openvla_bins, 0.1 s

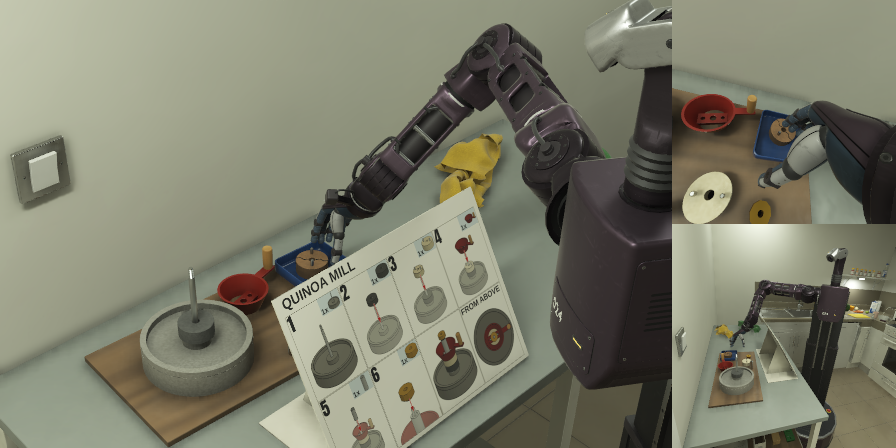R -17 41 1816, -26 90 36, -37 -43 82, 72, tips 13 -3 105, 18 81 106, 3 82 105, -11 82 102, -24 82 89. Base. Camera 1175, 1 -82 -57

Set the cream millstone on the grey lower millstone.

128 129 125 126 115 121 227 128 128 128 128 128 128 128 128 128 128 128 128 128 128 128 128 128 128
